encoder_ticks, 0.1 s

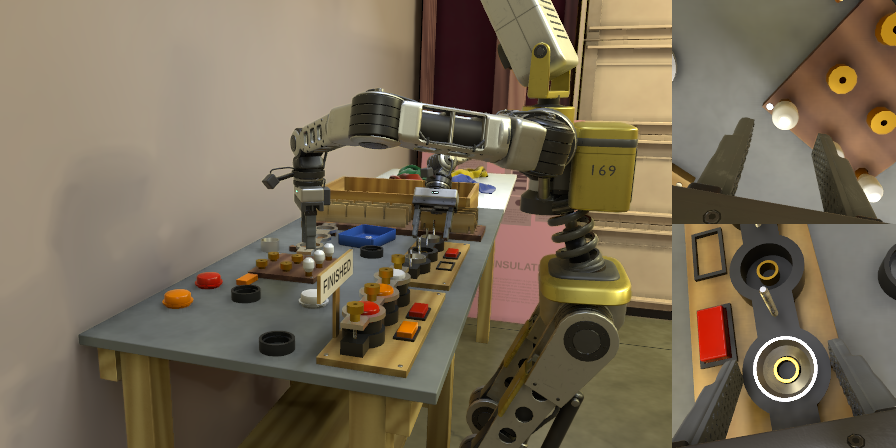R joints 86 78 -110 133 -81 44 -45, 295 -159 51, 1 61 -79, 100 -2 0, 68. L joints 102 30 -110 83 -78 77 79, 508 151 93, 0 0 -100, 49 -87 0, 47. Torso joints 410. Base. Camera 65 1339 417, 30 -93 -22, -95 -31 0
3029,2933,801,3566,1132,2545,1535,68,3205,2390,793,2996,1161,2926,2949,47,410,0,0,2048

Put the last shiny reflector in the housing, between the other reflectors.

3041,2940,813,3574,1143,2561,1541,68,3205,2390,793,2996,1161,2926,2949,47,410,0,0,2048
